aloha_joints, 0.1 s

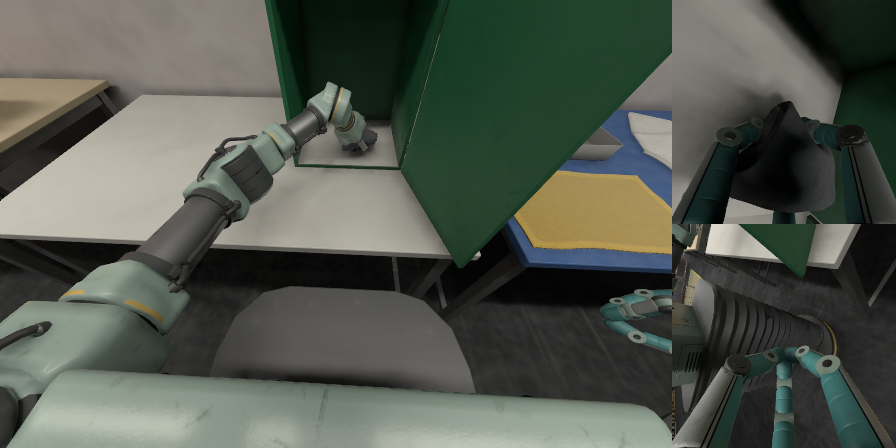R joints 72 119 -78 119 -60 91 -116, 212 -399 940, 13 76 -64, -10 -63 -77, 0, tips 0 -7 146, 7 5 147, -7 4 147. L joints 79 0 -67 44 -142 66 -4, 777 -38 860, 60 -31 -74, 66 -34 67, 21, tips 0 23 146, 14 -8 146, -14 -8 146. Torso joints 249. Base. Head 3 52. Camera 99 1 1278, 61 3 -79, 5 -100 0
[1.375, 0.006, -1.163, 0.760, -2.484, 1.145, -0.062, 0.15, 0.000, 0.023, 0.146, 0.014, -0.008, 0.146, -0.014, -0.008, 0.146, 1.249, 2.070, -1.358, 2.081, -1.054, 1.588, -2.031, 0.00, 0.000, -0.007, 0.146, 0.007, 0.005, 0.147, -0.007, 0.004, 0.147, 0.249, 0.000, 0.000, 0.000, 0.051, 0.908]

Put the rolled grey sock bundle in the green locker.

[1.376, 0.000, -1.162, 0.747, -2.483, 1.137, -0.063, 0.14, 0.000, 0.023, 0.146, 0.014, -0.008, 0.146, -0.014, -0.008, 0.146, 1.249, 2.070, -1.358, 2.081, -1.054, 1.588, -2.032, 0.00, 0.000, -0.003, 0.144, 0.003, 0.003, 0.145, -0.002, 0.002, 0.144, 0.249, 0.000, 0.000, 0.000, 0.050, 0.907]
